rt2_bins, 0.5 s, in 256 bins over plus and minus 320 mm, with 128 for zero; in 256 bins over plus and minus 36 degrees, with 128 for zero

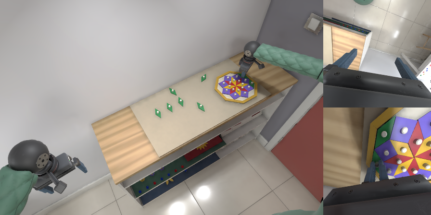R 762 -686 44, 2 -7 -100, -33 94 -8, 11. L 626 395 324, 0 0 -100, 0 100 0, 110. Base. Camera 263 186 990, 51 -26 -82, -55 -83 -8

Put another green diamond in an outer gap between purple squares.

0 128 128 126 141 132 128 255 128 128 128 128 128 128 0 128 128 128
